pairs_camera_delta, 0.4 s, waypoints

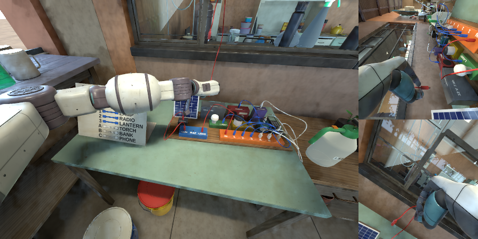R 160 -445 467, 5 52 85, 12 -85 51, 0, tips 24 48 134, 28 64 136, 9 56 80. L 157 -152 703, 17 -15 97, -96 19 20, 3, tips 21 -41 153, 24 -73 155, 9 -54 93. Base. Camera 585, 0 -75 -66

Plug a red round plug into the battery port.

R: position x=+0 y=+0 z=+0 thumb thumb_x=+1 thumb_y=+5 thumb_z=-3 index index_x=+1 index_y=-4 index_z=-3 middle middle_x=+0 middle_y=+0 middle_z=+0 | L: grip=-2 thumb thumb_x=+0 thumb_y=-8 thumb_z=-2 index index_x=+1 index_y=+8 index_z=-2 middle middle_x=+0 middle_y=+0 middle_z=-3 | base forward=+0 left=+0 turn_left=+0.0
